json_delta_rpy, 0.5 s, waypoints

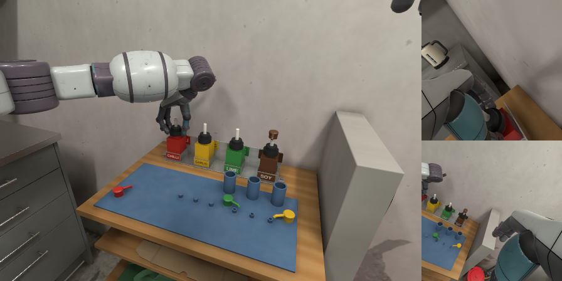R 520 -330 509, 0 0 -100, 100 0 0, 119, tips 21 -14 152, 30 130 154, 6 130 155. L 907 207 122, 0 0 -100, 2 -100 0, 43, tips 21 -23 153, 30 -87 154, 6 -85 154. Camera 255 -270 472, 80 40 -44, 46 -89 2

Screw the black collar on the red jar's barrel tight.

{"right": {"position": {"x": 0.2, "y": 0.1, "z": 0.0}, "rotation": {"roll": 0.1, "pitch": 0.0, "yaw": 0.0}, "thumb": {"thumb_x": -0.1, "thumb_y": 0.1, "thumb_z": 0.0}, "index": {"index_x": 0.0, "index_y": -0.1, "index_z": 0.0}}, "left": {"position": {"x": 0.3, "y": -0.9, "z": 0.1}, "rotation": {"roll": -0.4, "pitch": 0.4, "yaw": -29.1}, "grip": 0.22, "thumb": {"thumb_x": 2.0, "thumb_y": -28.0, "thumb_z": -5.9}, "index": {"index_x": -0.5, "index_y": 18.2, "index_z": -4.0}, "middle": {"middle_x": 0.8, "middle_y": 10.1, "middle_z": -3.2}}}
